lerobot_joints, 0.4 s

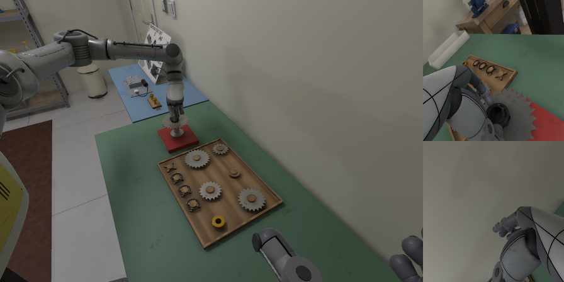R joints 18 98 -18 123 -25 12 -137, 533 -235 508, 14 99 -3, 94 -14 -31, 104, tips 9 -10 133, 25 112 135, 7 113 135, -11 113 131. L joints 21 83 -28 89 122 -84 -95, 464 538 117, 0 -1 -100, 15 99 -1, 22, tips 15 -22 121, 18 -73 122, 7 -48 71, -11 -45 64. Torso joints 759. Base. Camera 428 -276 654, 17 75 -64, 97 -25 -3
{"right_j1.pos": 17.8, "right_j2.pos": 98.2, "right_j3.pos": -18.3, "right_j4.pos": 123.1, "right_j5.pos": -25.0, "right_j6.pos": 12.4, "right_j7.pos": -136.5, "right_grip.pos": 100, "right_thumb_x.pos": 8.8, "right_thumb_y.pos": -10.0, "right_thumb_z.pos": 133.1, "right_index_x.pos": 24.9, "right_index_y.pos": 112.2, "right_index_z.pos": 134.9, "right_middle_x.pos": 6.5, "right_middle_y.pos": 112.7, "right_middle_z.pos": 135.3, "right_ring_x.pos": -11.4, "right_ring_y.pos": 113.1, "right_ring_z.pos": 131.3, "left_j1.pos": 21.5, "left_j2.pos": 82.9, "left_j3.pos": -28.3, "left_j4.pos": 88.9, "left_j5.pos": 122.2, "left_j6.pos": -83.9, "left_j7.pos": -94.8, "left_grip.pos": 21, "left_thumb_x.pos": 15.2, "left_thumb_y.pos": -22.5, "left_thumb_z.pos": 120.6, "left_index_x.pos": 17.8, "left_index_y.pos": -72.8, "left_index_z.pos": 121.6, "left_middle_x.pos": 6.7, "left_middle_y.pos": -48.0, "left_middle_z.pos": 71.3, "left_ring_x.pos": -10.7, "left_ring_y.pos": -45.5, "left_ring_z.pos": 63.9, "t1.pos": 759.3, "forward.pos": 0.0, "left.pos": 0.0, "turn_left.pos": 0.0}

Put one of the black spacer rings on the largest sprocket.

{"right_j1.pos": 19.2, "right_j2.pos": 98.3, "right_j3.pos": -19.5, "right_j4.pos": 123.0, "right_j5.pos": -25.2, "right_j6.pos": 12.3, "right_j7.pos": -136.1, "right_grip.pos": 100, "right_thumb_x.pos": 8.8, "right_thumb_y.pos": -9.9, "right_thumb_z.pos": 133.1, "right_index_x.pos": 24.9, "right_index_y.pos": 112.2, "right_index_z.pos": 134.9, "right_middle_x.pos": 6.5, "right_middle_y.pos": 112.7, "right_middle_z.pos": 135.4, "right_ring_x.pos": -11.4, "right_ring_y.pos": 113.1, "right_ring_z.pos": 131.4, "left_j1.pos": 21.2, "left_j2.pos": 81.9, "left_j3.pos": -28.8, "left_j4.pos": 88.2, "left_j5.pos": 121.7, "left_j6.pos": -83.8, "left_j7.pos": -95.5, "left_grip.pos": 7, "left_thumb_x.pos": 14.9, "left_thumb_y.pos": -25.2, "left_thumb_z.pos": 121.6, "left_index_x.pos": 18.0, "left_index_y.pos": -70.7, "left_index_z.pos": 121.7, "left_middle_x.pos": 6.7, "left_middle_y.pos": -48.0, "left_middle_z.pos": 71.2, "left_ring_x.pos": -10.7, "left_ring_y.pos": -45.5, "left_ring_z.pos": 63.9, "t1.pos": 758.2, "forward.pos": 0.0, "left.pos": 0.0, "turn_left.pos": 0.0}
